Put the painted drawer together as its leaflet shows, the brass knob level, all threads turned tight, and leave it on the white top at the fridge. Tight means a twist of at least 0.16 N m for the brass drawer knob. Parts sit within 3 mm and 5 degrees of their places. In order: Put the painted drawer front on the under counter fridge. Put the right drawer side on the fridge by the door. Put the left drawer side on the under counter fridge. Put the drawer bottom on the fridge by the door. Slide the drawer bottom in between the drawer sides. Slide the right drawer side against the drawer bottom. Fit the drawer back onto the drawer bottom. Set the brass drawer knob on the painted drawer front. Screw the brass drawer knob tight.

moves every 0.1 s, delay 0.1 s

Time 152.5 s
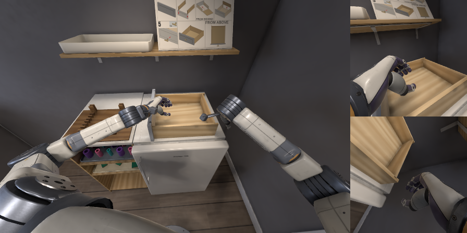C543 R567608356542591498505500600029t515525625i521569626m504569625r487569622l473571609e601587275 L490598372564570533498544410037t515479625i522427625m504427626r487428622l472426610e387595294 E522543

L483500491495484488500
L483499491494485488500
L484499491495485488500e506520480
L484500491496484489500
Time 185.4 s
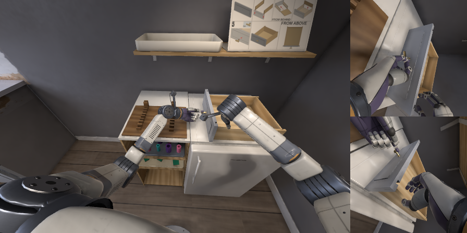C543 R567608356542591498505500600029t515525625i521569626m504569625r487569622l473571609e601586275 L540611379599497485487430430000t532422594i530392622m505460564r490462559l478463555e447622302 E522543

L500510496i496501501
L501511496
L501512497i495499500
L502512498i492498499
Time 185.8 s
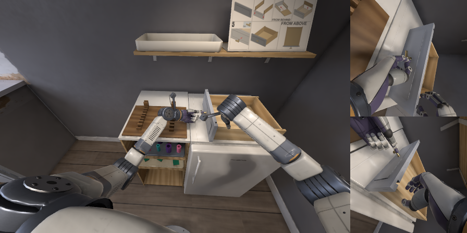C543 R567607356542591498505500600029t515525625i521569626m504569625r487569622l473571609e601586276 L540613379599496485487431429000t532422594i533394623m505460564r490462559l478463555e447624300 E522543

L502513498i491497499
L503514498i490495499
L503515498i489494499
L503516498i488493498
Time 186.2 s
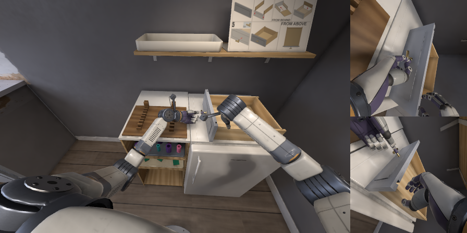C543 R567607356542590498505500600029t515525625i521569626m504569625r487569622l473571609e601586276 L541614379599496486487432428000t532422594i534398623m505460564r490462559l478463555e447624300 E522543

L503516498i487492498
Li487491497
L504514497i486490497
Li485489496
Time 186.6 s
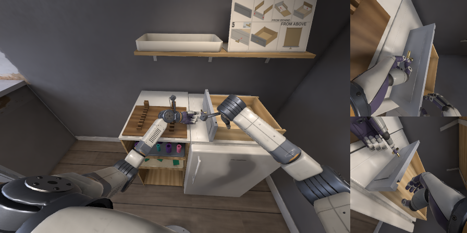C543 R567607356543590498505500600029t515525625i521569626m504569625r487569622l473571609e601587276 L541615379599496486487433427000t532422594i533399624m505460564r490462559l478463555e447624300 E522543

Li485487496
Li484486495
L503513498i483484493
L503508499i483485494
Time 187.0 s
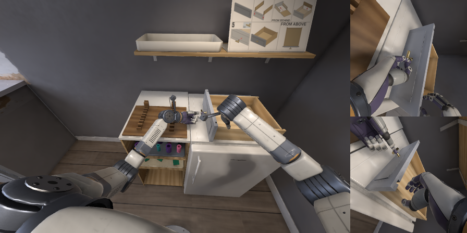C543 R567607356543590498505500600029t515525625i521569626m504569625r487569622l473571609e601587276 L541615379599496486487434426000t532422594i532397623m505460564r490462559l478463555e447624300 E522543

L503501499i482484493
L502497499i483484493
L501494499i485485492
L500492500
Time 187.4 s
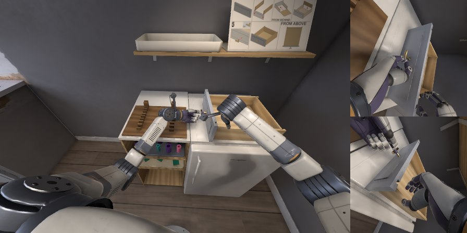C543 R567608356542591498505500600029t515525625i521569626m504569625r487569622l473571609e601586276 L541611378599496485487432428000t532422594i524386620m505460564r490462559l478463555e447623301 E522543

L498490500i489491494
L497492500
L497494501i497496497
L499497501i501498499
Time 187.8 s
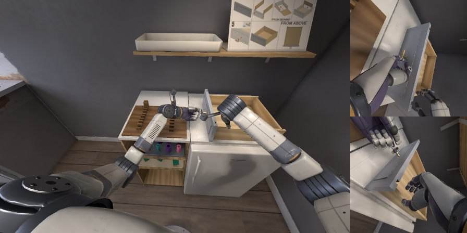C543 R567607356542591498505500600029t515525625i521569626m504569625r487569622l473571609e601586276 L541607378599497485487430430000t532422594i514379615m505460564r490462559l478463555e447622303 E522543

Li503501501
Li506505503
Li509510505
Li508509505
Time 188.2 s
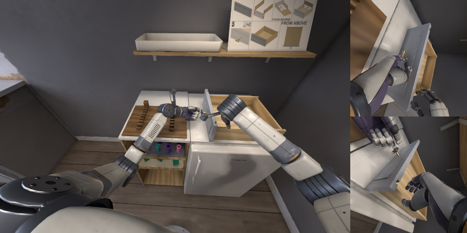C543 R567607356542591498505500600029t515525625i521569626m504569625r487569622l473571609e601586275 L541607378599497485487429431000t532422594i521383618m505460564r490462559l478463555e447622303 E522543

L503500500i506507503
L508501499i505503502
L511501499
L510501499
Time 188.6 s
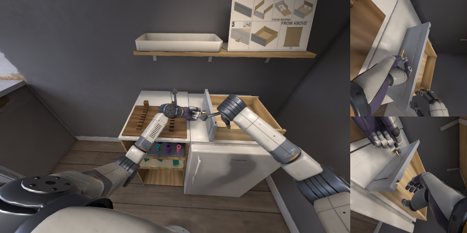C543 R567608356542591498505500600029t515525625i521569626m504569625r487569622l473571609e601586275 L543607378599497485487429431000t532422594i529389621m505460564r490462559l478463555e449622303 E522543

L507500500i500501500
L505501500
L504500500
L503501500
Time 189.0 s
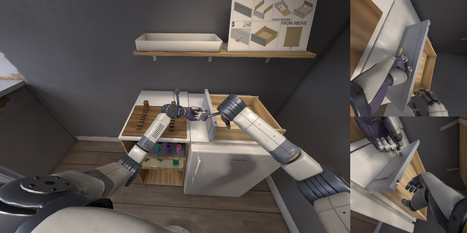C543 R567608356542591498505500600029t515525625i521569626m504569625r487569622l473571609e601586275 L546607378599497485487429431000t532422594i529390621m505460564r490462559l478463555e450622303 E522543

L502500500
hold
hold
L497500500
L492499500
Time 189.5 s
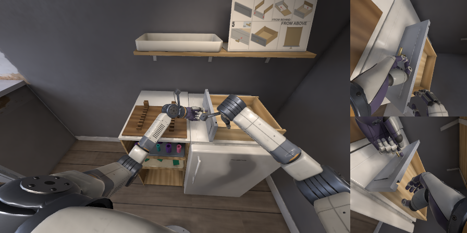C543 R567608356542591498505500600029t515525625i521569626m504569625r487569622l473571609e601586275 L546607378599497485487429430000t532422594i528390621m505460564r490462559l478463555e450622303 E522543

L489499500
L490499501
L493500501
L496500501
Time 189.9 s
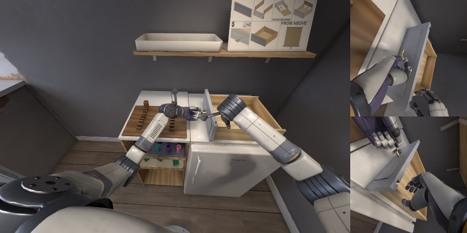C543 R567608356542591498505500600029t515525625i521569626m504569625r487569622l473571609e601586275 L542607378599497485487429431000t532422594i529390621m505460564r490462559l478463555e448622303 E522543

L498500500
hold
hold
hold
R500492492 L488497500
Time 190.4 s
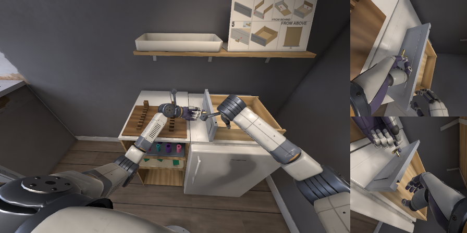C543 R567608356542591498505500600029t515525625i521569626m504569625r487569622l473571609e601586275 L541607378599497485487429431000t532422594i529390621m505460564r490462559l478463555e447622303 E522543

R499485485 L476494500
R499480480 L469489498
R498480480 L470484494
R499481482 L472476488
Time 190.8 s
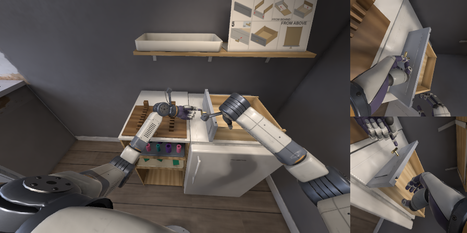C543 R567602350542591498505500600029t515525625i521569626m504569625r487569622l473571609e603585274 L532604377599497485487429431000t532422594i529390621m505460564r490462559l478463555e440622302 E522543

R500484484 L474472482
R500488488 L476469479
R499492492 L480471480
L485478485
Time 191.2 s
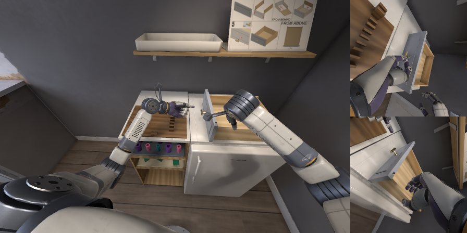C543 R566596344542591498505500600029t515525625i521569626m504569625r487569622l473571609e605584274 L522592370599497485487429430000t532422594i529390621m505460564r490462559l478463555e432621301 E522543

R500499499 L491485491
L496493496
L499497499
hold
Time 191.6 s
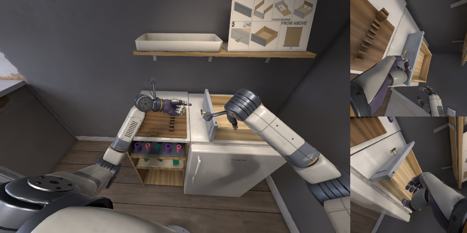C543 R566595343542591498505500600029t515525625i521569626m504569625r487569622l473571609e605584274 L518587367599497485487429431000t532422594i529390621m505460564r490462559l478463555e429620300 E522543

L500500500
hold
hold
hold
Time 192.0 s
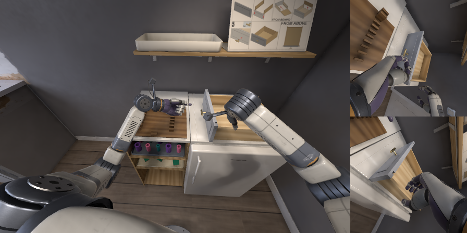C543 R566595343542591498505500600029t515525625i521569626m504569625r487569622l473571609e605584274 L518587367599497485487429431000t532422594i529390621m505460564r490462559l478463555e429620300 E522543

hold
hold
hold
hold
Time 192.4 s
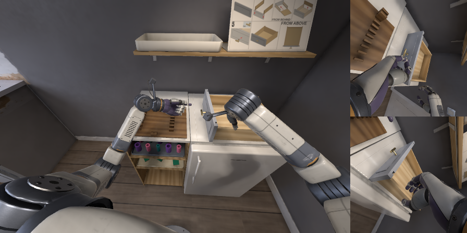C543 R566595343542591498505500600029t515525625i521569626m504569625r487569622l473571609e605584274 L518587367599497485487429431000t532422594i529390621m505460564r490462559l478463555e429620301 E522543

done
